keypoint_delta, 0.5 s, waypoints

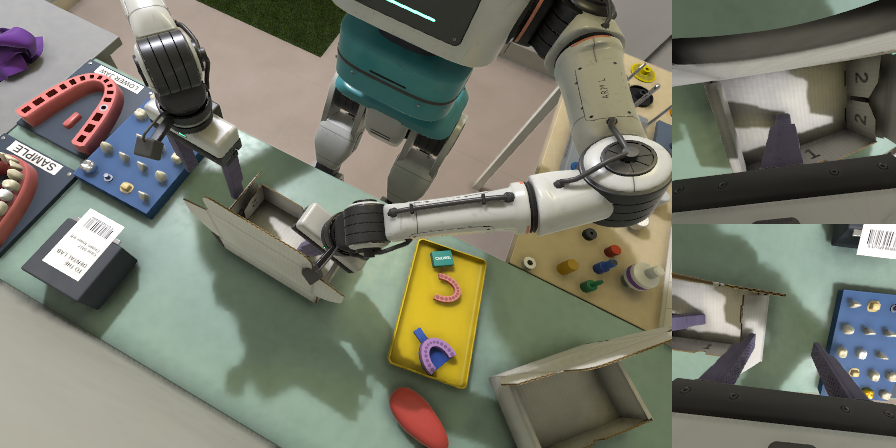R -167 597 349, -1 100 0, -86 -1 50, 90. L 0 705 255, -33 92 19, -80 -38 47, 0. Camera 1541, 8 91 40, 100 -9 0

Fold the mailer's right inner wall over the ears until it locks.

R544533473484499509519501489 L499510501505503499505502499
